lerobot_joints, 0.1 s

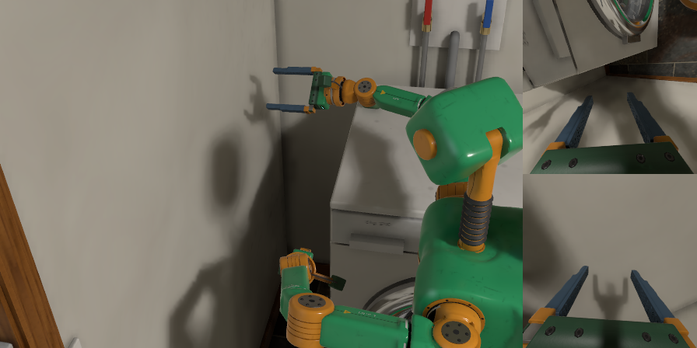R joints -13 101 10 67 -22 14 -98, 510 -520 1001, 98 -14 -11, -3 -76 65, 80. L joints 93 2 -111 81 -75 26 -112, 375 -167 749, 9 -68 -73, 9 73 -67, 64. Torso joints 622. Camera 133 900 1827, 23 -77 -59, -97 -25 -6
{"right_j1.pos": -13.1, "right_j2.pos": 101.1, "right_j3.pos": 10.3, "right_j4.pos": 67.4, "right_j5.pos": -21.7, "right_j6.pos": 14.5, "right_j7.pos": -98.3, "right_grip.pos": 100, "left_j1.pos": 93.2, "left_j2.pos": 2.4, "left_j3.pos": -111.5, "left_j4.pos": 81.4, "left_j5.pos": -75.0, "left_j6.pos": 26.4, "left_j7.pos": -111.9, "left_grip.pos": 80, "t1.pos": 622.2}

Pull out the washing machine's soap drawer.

{"right_j1.pos": -12.5, "right_j2.pos": 105.1, "right_j3.pos": 0.9, "right_j4.pos": 69.1, "right_j5.pos": -16.3, "right_j6.pos": -0.6, "right_j7.pos": -86.0, "right_grip.pos": 100, "left_j1.pos": 88.0, "left_j2.pos": 2.8, "left_j3.pos": -113.8, "left_j4.pos": 83.9, "left_j5.pos": -80.3, "left_j6.pos": 15.2, "left_j7.pos": -109.9, "left_grip.pos": 75, "t1.pos": 622.2}
